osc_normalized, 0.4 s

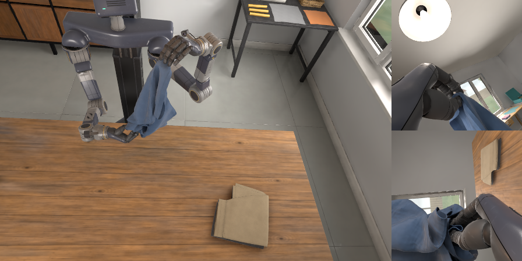R 497 127 1112, -41 76 51, 65 64 -42, 0, tips 16 37 126, 21 52 126, 4 51 127, -12 48 122, -28 49 109. L 491 249 1482, 67 -65 -36, -26 25 -93, 0, tips 16 -48 121, 21 -61 126, 3 -57 125, -12 -52 122, -27 -54 109. Base. Camera 1178 271 2044, -58 11 -81, 2 99 12

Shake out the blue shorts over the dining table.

[-0.003, -0.145, 0.099, -0.124, -0.379, -0.138, 1.00, 0.000, 0.000, 0.000, 0.000, 0.000, 0.000, 0.000, 0.000, 0.000, 0.000, 0.000, 0.000, 0.000, 0.000, 0.000, 0.001, 0.070, -0.130, 0.036, 0.034, -0.037, 1.00, 0.000, 0.000, 0.000, 0.000, 0.000, 0.000, 0.000, 0.000, 0.000, 0.000, 0.000, 0.000, 0.000, 0.000, 0.000, 0.000, 0.000, 0.000]
